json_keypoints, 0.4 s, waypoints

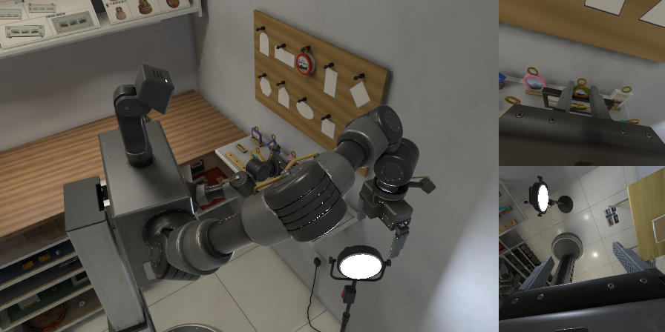R 502 -381 519, 0 0 -100, 0 -100 0, 110. L 651 264 183, 92 19 -34, 20 -98 0, 29. Base. Camera 29 -828 1209, 27 72 -63, 93 -37 -3
{"right": {"points": [502.2, -380.7, 638.5, 502.2, -315.6, 518.6, 502.1, -445.6, 518.5]}, "left": {"points": [541.0, 240.9, 224.2, 656.2, 239.6, 182.9, 646.4, 287.7, 183.0]}, "base": [0.0, 0.0, 0.000]}

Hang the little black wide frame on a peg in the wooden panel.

{"right": {"points": [502.3, -380.6, 638.7, 502.3, -315.5, 518.7, 502.2, -445.5, 518.6]}, "left": {"points": [536.8, 320.1, 354.5, 649.1, 333.7, 313.3, 645.0, 353.3, 313.3]}}
